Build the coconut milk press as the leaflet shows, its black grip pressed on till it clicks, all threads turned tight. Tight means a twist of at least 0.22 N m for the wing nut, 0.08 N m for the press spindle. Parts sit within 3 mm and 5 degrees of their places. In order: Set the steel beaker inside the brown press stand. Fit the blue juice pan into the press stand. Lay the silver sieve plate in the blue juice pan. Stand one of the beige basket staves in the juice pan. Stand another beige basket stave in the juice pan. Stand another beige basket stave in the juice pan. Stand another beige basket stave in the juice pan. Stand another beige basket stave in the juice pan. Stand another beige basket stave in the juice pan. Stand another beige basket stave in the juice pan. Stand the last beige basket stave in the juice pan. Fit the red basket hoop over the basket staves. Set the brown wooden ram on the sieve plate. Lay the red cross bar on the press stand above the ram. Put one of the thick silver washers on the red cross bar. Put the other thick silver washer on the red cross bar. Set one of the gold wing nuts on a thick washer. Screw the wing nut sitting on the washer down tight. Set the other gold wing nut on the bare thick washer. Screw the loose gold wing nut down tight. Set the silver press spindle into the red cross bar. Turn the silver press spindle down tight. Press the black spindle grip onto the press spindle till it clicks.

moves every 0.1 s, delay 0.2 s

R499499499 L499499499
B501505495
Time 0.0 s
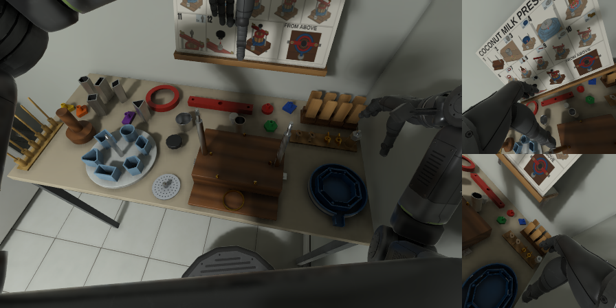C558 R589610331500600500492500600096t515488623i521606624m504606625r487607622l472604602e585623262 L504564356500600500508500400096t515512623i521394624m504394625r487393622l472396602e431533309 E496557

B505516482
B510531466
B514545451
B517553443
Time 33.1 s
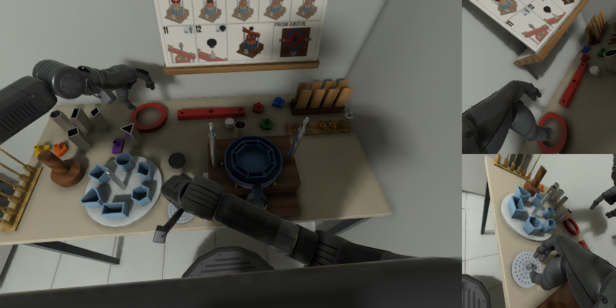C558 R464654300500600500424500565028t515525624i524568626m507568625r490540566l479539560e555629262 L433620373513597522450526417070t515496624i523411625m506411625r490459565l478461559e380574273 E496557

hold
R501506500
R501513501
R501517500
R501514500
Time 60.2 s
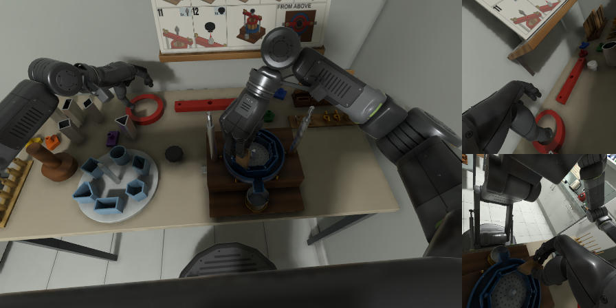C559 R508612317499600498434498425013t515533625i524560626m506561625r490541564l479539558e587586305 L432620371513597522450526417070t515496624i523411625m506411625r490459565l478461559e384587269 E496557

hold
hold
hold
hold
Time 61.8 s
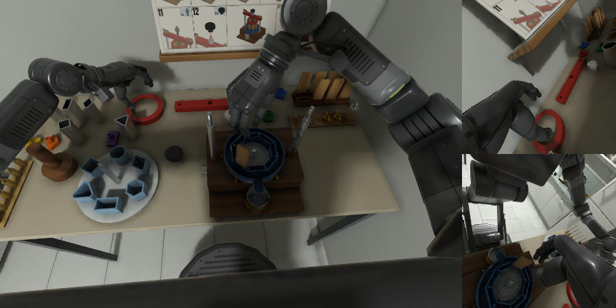C559 R513595324499600499423498437017t515531625i524563626m506563625r490541566l479539560e589579307 L432620371513597522450526417070t515496624i523411625m506411625r490459565l478461559e384587269 E496557

R533469542501519500500
R536472542501519499500
R539474541502518499500
R542476539502519499500
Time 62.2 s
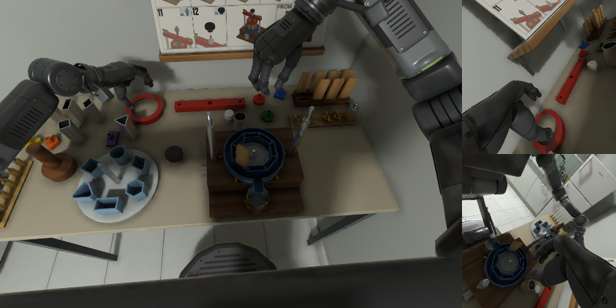C559 R524582341499600500409499459017t515531625i524563626m506563625r490541566l479539560e594570307 L432620371513597522450526417070t515496624i523411625m506411625r490459565l478461559e384587269 E496557

R543478536501518499500e512478497
R546479535501519499500
R547481534501519499500
R549484534502520499500
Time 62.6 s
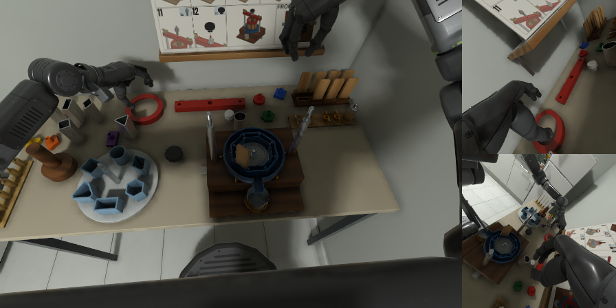C559 R541573356500600501401501484017t515531625i524563626m506563625r490541566l479539560e598562306 L432620370513597522450526417070t515496624i523411625m506411625r490459565l478461559e384587269 E496557

R547488533501521498500
R544492531501521498500
R539497530501521498500
R535502529502520498500
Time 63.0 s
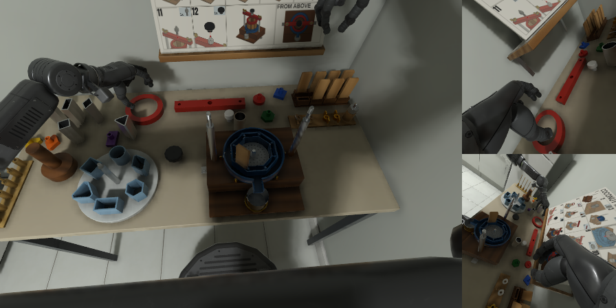C559 R559568370502600502401502512017t515531625i524563626m506563625r490541566l479539560e601555305 L432620370513597522450525417070t515496624i523411625m506411625r490459565l478461559e384587269 E496557

R529508528502520497500
R524513527502520497500
R519518527502521497500
R515522526502521497500
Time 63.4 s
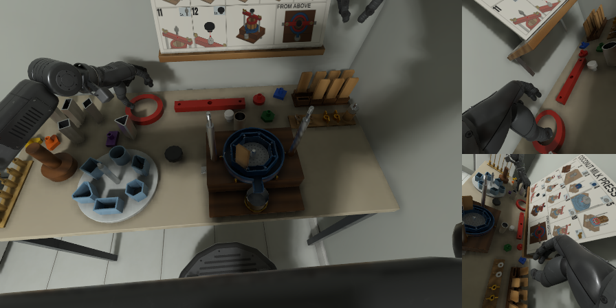C559 R573570382505600502408504539017t515531625i524563626m506563625r490541566l479539560e601552305 L432620370513597522450525417070t515496624i523411625m506411625r490459565l478461559e384587269 E496557

R511527524502520498500
R507530521502520498500
R504533519502521497500
R502534517502521497500e500514498
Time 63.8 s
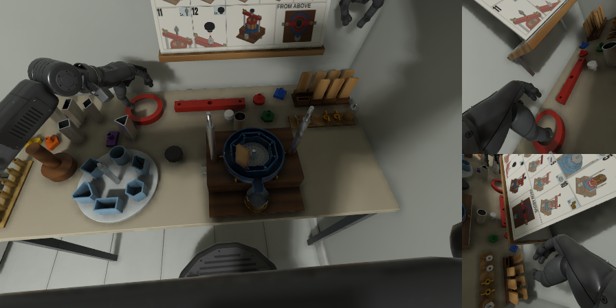C559 R579579392509600502422506563017t515531625i524563626m506563625r490541566l479539560e600554306 L432620370513597522450525417070t515496624i523411625m506411625r490459565l478461559e384587269 E496557

R500536513503521498500e503515498
R500538510503520498500
R499540506503520498500
R498541503503521498500
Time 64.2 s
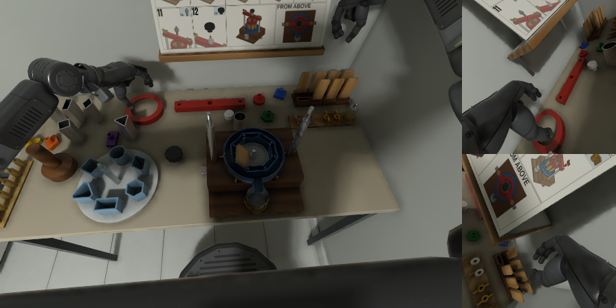C559 R580593399513599501444506582017t515531625i524563626m506563625r490541566l479539560e600559306 L432620370513597522450525417070t515496624i523411625m506411625r490459565l478461559e384587269 E496557

R498541499504521498500
R499540496504520498500
R500537493504518499500
R500531492503515499500
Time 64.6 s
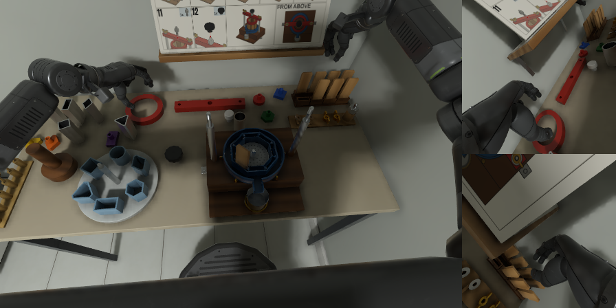C559 R580610400516599501469504595017t515531625i524563626m506563625r490541566l479539560e601568303 L432620370513597522450525417070t515496624i523411625m506411625r490459565l478461559e384587269 E496557

R501523492503511500500
R501515494502508500500
R501506497
hold
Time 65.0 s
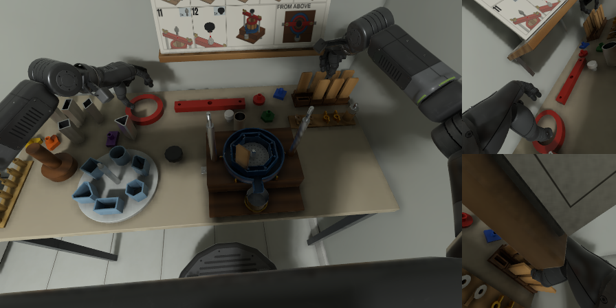C559 R580622398517599502487500599017t515531625i524563626m506563625r490541566l479539560e603574299 L432620370513597522450525417070t515496624i523411625m506411625r490459565l478461559e384587269 E496557

hold
hold
R500505498500501500500
R500512497500502499500
R500516497
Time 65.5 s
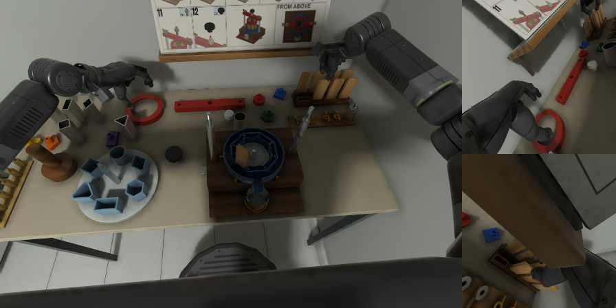C559 R580623397517599502490500599017t515531625i524563626m506563625r490541566l479539560e603576299 L432620370513597522450525417070t515496624i523411625m506411625r490459565l478461559e384587269 E496557

R500513498500501500500
R501508499
hold
hold
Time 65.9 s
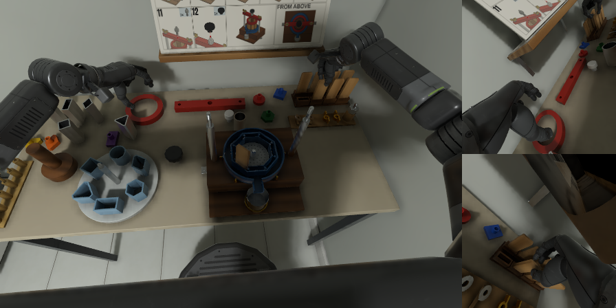C559 R580629397517598501492500600017t515531625i524563626m506563625r490541566l479539560e603578298 L432620370513597522450525417070t515496624i523411625m506411625r490459565l478461559e384587269 E496557

Rt500504500i500497500m500497500
Rt500506500i500494500m500495500
Rt500506500m500495500
Rt500506500i500494500m500495500
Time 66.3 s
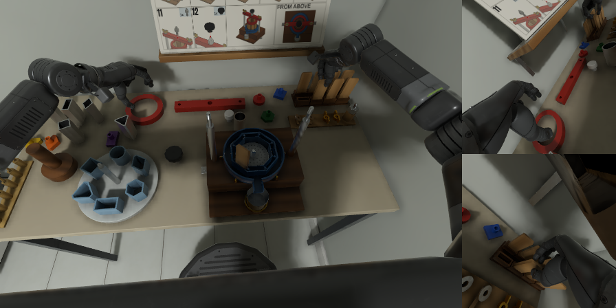C559 R580629397517598501492500600014t515532625i524562626m506562625r490541566l479539560e603578298 L432620370513597522450525417070t515496624i523411625m506411625r490459565l478461559e384587269 E496557

Rt500505500i500494500m500495500
Rt500503499i500498499m500498499
Rt501510496i499496498m500496498r500500498l500500499
Rt502517493i498494497m500494496r500500497l501500497
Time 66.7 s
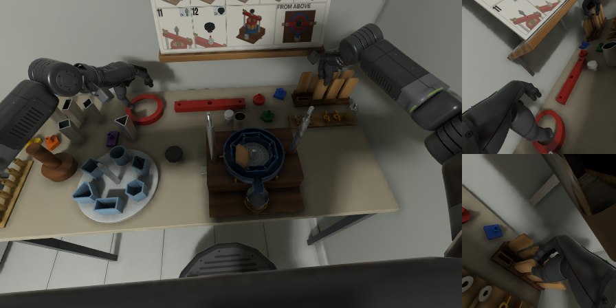C559 R580629397517598502492500600006t515536626i524556626m506557626r490541566l479539560e603578298 L432620370513597522450525417070t515496624i523411625m506411625r490459565l478461559e384587269 E496557

Rt502519493i498492497m499492496
Ri498491497r500500497
Rr500500497l501500498
Rl500500498
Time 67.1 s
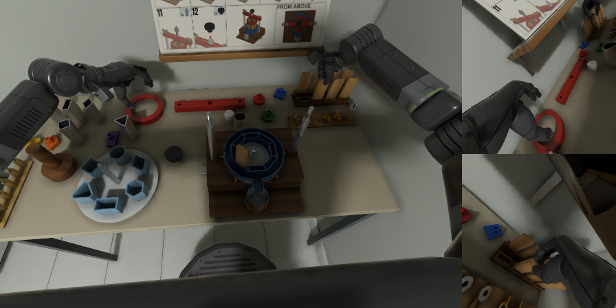C559 R580629397517598501492500600004t515538624i524557626m506557625r490540563l479539557e603578298 L432620370513597522450525417070t515496624i523411625m506411625r490459565l478461559e384587269 E496557

Ri498490496r500500497l500500498
Rl500500498
Rr500500497l500501498
R500497499e501496502
R500489499
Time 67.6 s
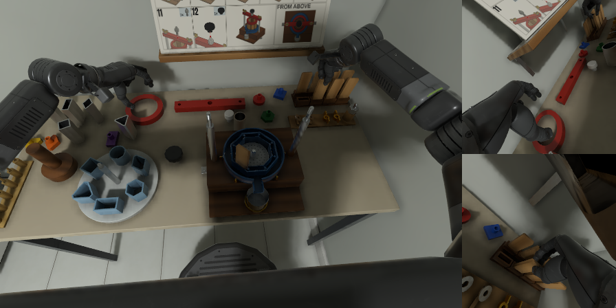C559 R580629397517598501492500600004t515538624i523556626m506557625r490540560l479539554e603578298 L432620370513597522450525417070t515496624i523411625m506411625r490459565l478461559e384587269 E496557

R500480499r499501498l500501498
R499469499499499500500
R499460499497497500500
R498451500495493500500r500502499l500501499
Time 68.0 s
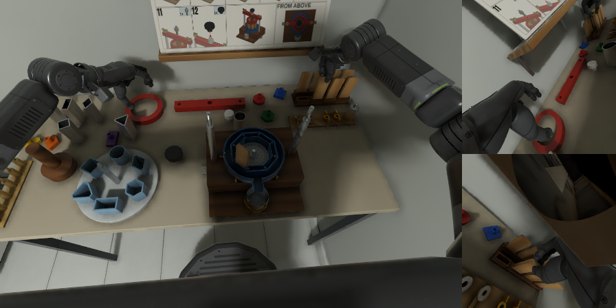C559 R580626397517598502492500600004t515538624i523556625m506557625r490541558l479540552e604576299 L432620370513597522450525417070t515496624i523411625m506411625r490459565l478461559e384587269 E496557

R499447498493491500500
R499444495492489500500
R500441492492488501500
R500440489494486501500
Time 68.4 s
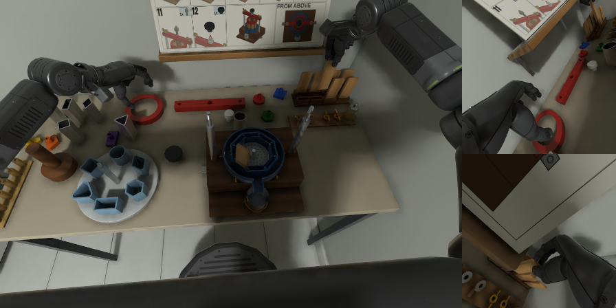C559 R580608397517598497484506599004t515538624i523556625m506557625r490542556l478542551e603568301 L432620370513597522450525417070t515496624i523411625m506411625r490459565l478461559e383587269 E496557

R499441486495486501500e499471504
R496444483496485501500e500472502
R492446481497485501500e500474501
R486455480498485502500
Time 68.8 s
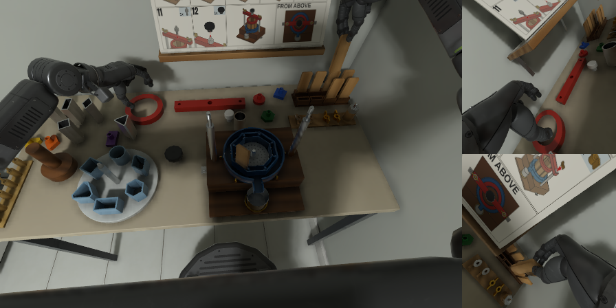C559 R580586393518598492467514593004t515538624i523556625m506557625r490543556l478542551e603558304 L432620370513597522450525417070t515496624i523411625m506411625r490459565l478461559e384587269 E496557

R481463481499485502500
R476470481499485502500
R471475480500485501500
R463481477501483502500
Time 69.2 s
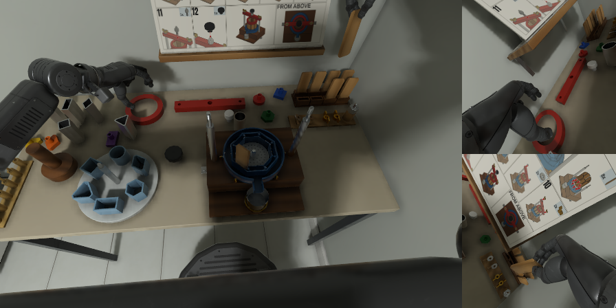C559 R575568386517598493448515584004t515538624i523556625m506557625r490543556l478542551e603550304 L432620370513597522450525417070t515496624i523411625m506411625r490459565l478461559e384587269 E496557

R456486475502482502500
R451493473502481502500
R449500473502481502500
R448508472502482502500e494511504
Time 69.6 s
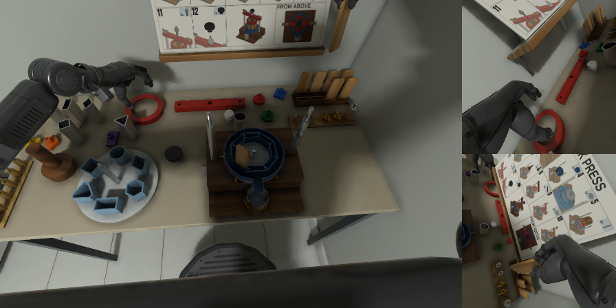C559 R561560378516599498430513570004t515538624i523556625m506557625r490543556l478542551e602549305 L432620370513597522450525417070t515496624i523411625m506411625r490459565l478461559e384587269 E496557

R450514472502483502500e495512503
R452519471502483502500
R455522470502483503500
R458525469502484503500
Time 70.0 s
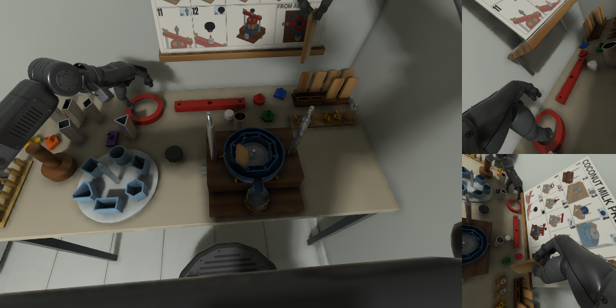C559 R541563367514599505415510551004t515538624i523556625m506557625r490543556l478542551e600553306 L432620370513597522450525417070t515496624i523411625m506411625r490459565l478461559e384587269 E496557

R461527467502484503500
R464529464502484502500
R468530462501484502500
R471532460501484503500
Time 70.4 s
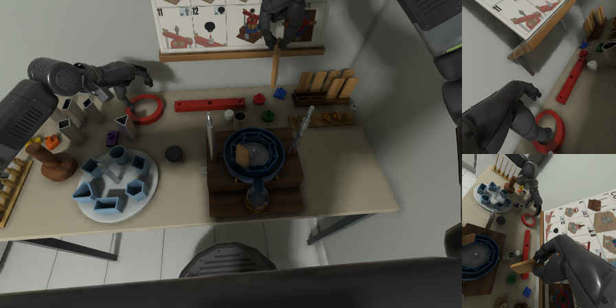C559 R524572356509599511405506531004t515538624i523556625m506557625r490543556l478542551e598561307 L432620370513597522450525417070t515496624i523411625m506411625r490459565l478461559e384587269 E496557

R474533459501485503500
R477535459501485503500
R480534463501486503500
R484533468501488503500
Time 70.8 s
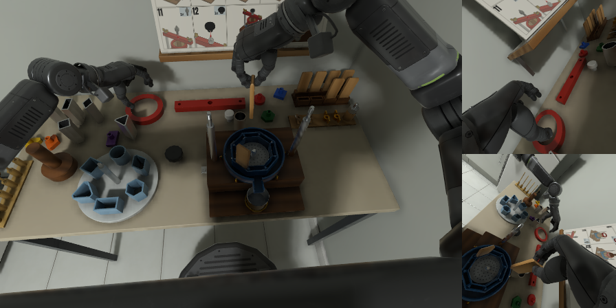C559 R511585341504599514401502510004t515538624i523556625m506557625r490543556l478542551e597570305 L432620370513597522450525417070t515496624i523411625m506411625r490459565l478461559e384587269 E496557

R489529475501490502500
R495523485
R498517493500498501500
R500509498
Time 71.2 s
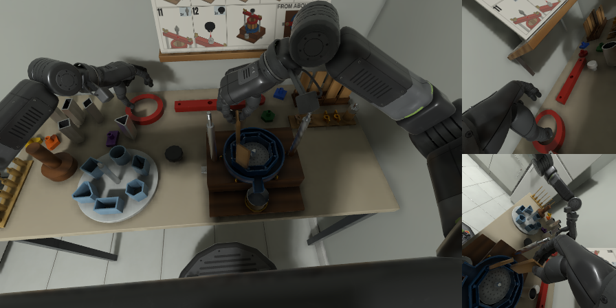C559 R504598328498599516400499493004t515538624i523556625m506557625r490543556l478542551e597579302 L432620371513597522450525417070t515496624i523411625m506411625r490459565l478461559e384587269 E496557

hold
hold
hold
hold
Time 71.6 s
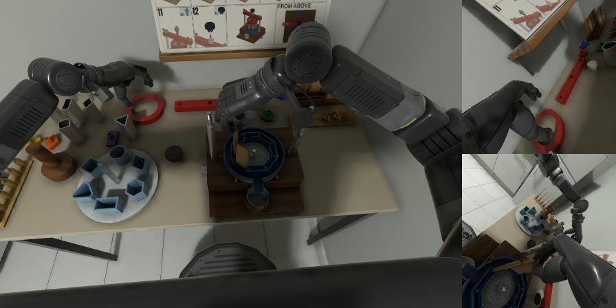C559 R503603327497599516400498491004t515538624i523556625m506557625r490543556l478542551e597582301 L432620371513597522450526417070t515496624i523411625m506411625r490459565l478461559e384587269 E496557

R501500499501500501500
hold
R502501499501501502500
R501501499
R501504499
R500504499
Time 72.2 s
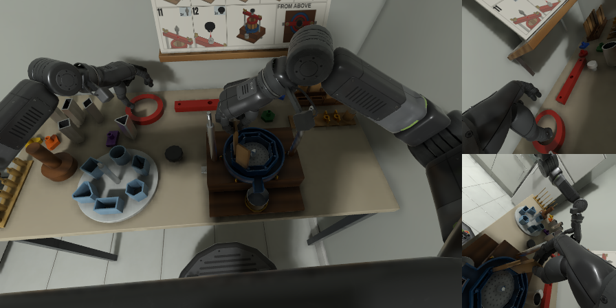C559 R504604327495598517400497492004t515538624i523556625m506557625r490543556l478542551e598582300 L432620371513597522450526417070t515496624i523411625m506411625r490459565l478461559e384587269 E496557

R501505499
R501505499
R501506499
R500506499
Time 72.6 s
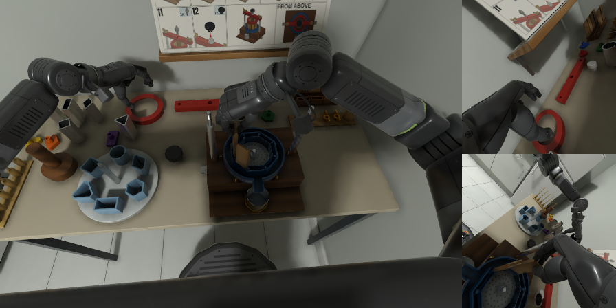C559 R504606327495598517400496492004t515538624i523556625m506557625r490543556l478542551e599583299 L432620371513597522450526417070t515496624i523411625m506411625r490459565l478461559e384587269 E496557

R500505499
R501505499
R501505499
R501506499
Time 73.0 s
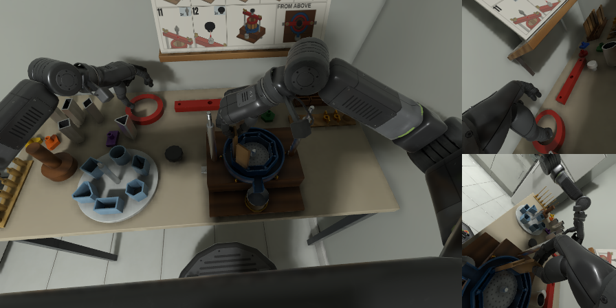C559 R503608327495598517400496492004t515538624i523556625m506557625r490543556l478542551e599585298 L432620371513597522450526417070t515496624i523411625m506411625r490459565l478461559e384587269 E496557

R501506499
R501505499
R501505499
hold
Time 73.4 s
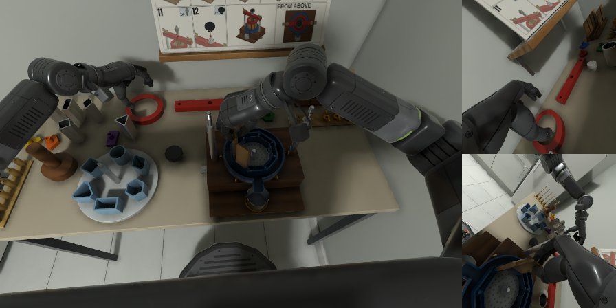C559 R504611327495598517400496492004t515538624i523556625m506557625r490543556l478542551e599586297 L432620371513597522450526417070t515496624i523411625m506411625r490459565l478461559e384587269 E496557

hold
R501499499
hold
hold
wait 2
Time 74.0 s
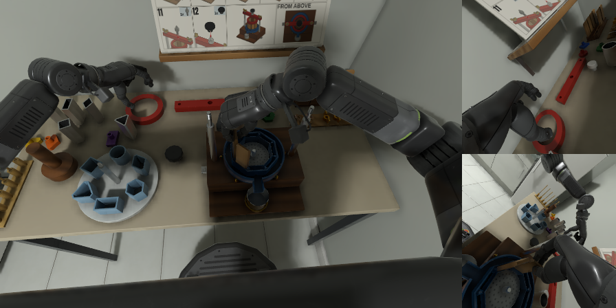C559 R504612327495598517400496492004t514538624i523556625m506557625r490543556l478542551e599586297 L432620371513597522450525417070t515496624i523411625m506411625r490459565l478461559e384587269 E496557

hold
Rt501508497i499495498m500496498
Rt501500500i500499500m500499500
Rt500499500i500501500m500501500
Rt500499500i500502500m500502500
Rt500499500i500503500m500503500
Rt500498500i500503500m500503500
hold
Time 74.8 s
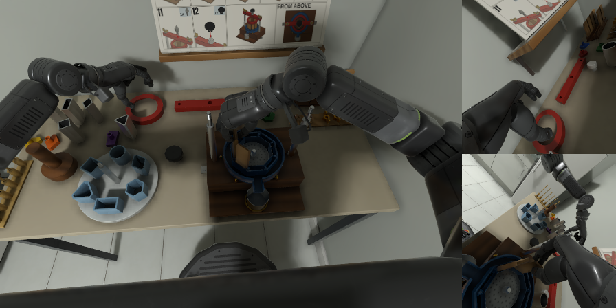C559 R504612327495598517400496492008t514535625i523558626m506559625r490543556l478542551e599586297 L432620371513597522450526417070t515496624i523411625m506411625r490459565l478461559e384587269 E496557

Rt500498500m500501500r500498503l500499501
Rr500498506l501498505
Rt501499500r500499504l500498504
Rm501500500r500500503l501498506
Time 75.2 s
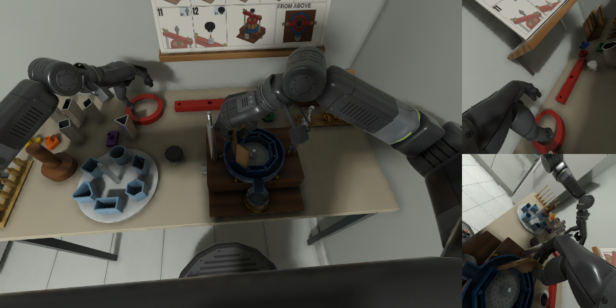C559 R504612327495598517400496492013t514533625i523561626m506561625r490542557l478541551e599586297 L432620371513597522450526417070t515496624i523411625m506411625r490459565l478461559e384587269 E496557

Rr500500502
Rl501500504
Rr500500502l500500502
Rr500500502
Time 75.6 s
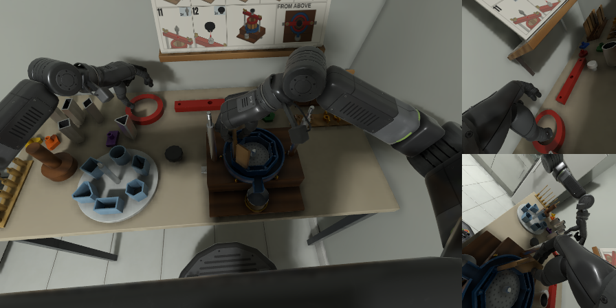C559 R504612327495598517400496492013t515533625i523561626m506561625r490541562l479539558e599586297 L432620371513597522450526417070t515496624i523411625m506411625r490459565l478461559e384587269 E496557

Rr500500502l500500501
Rr500500502
hold
Rr500499501
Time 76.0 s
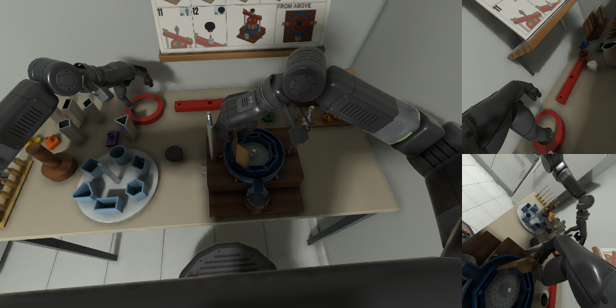C559 R504612327495598517400496492013t515533625i523561626m507561625r490541564l478539559e599586297 L432620371513597522450526417070t515496624i523411625m506411625r490459565l478461559e384587269 E496557

R500498499
R500490499
R501483500501501500500t500498500i500502500m500502500
R502482502500505501500
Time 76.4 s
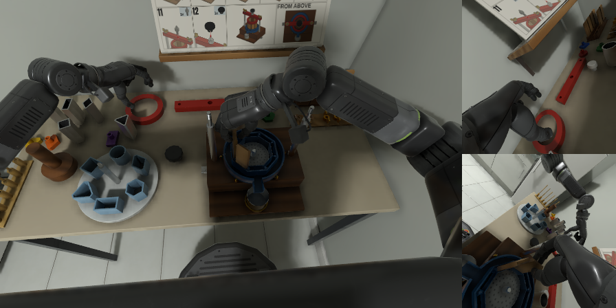C559 R503612327495598517400496492013t515533625i523561626m507561625r490540566l478539560e599586297 L432620371513597522450526417070t515496624i523411625m506411625r490459565l478461559e384587269 E496557

R503489504499509501500
R506494511498513500500
R509499520498516500500
R515505532498518500500
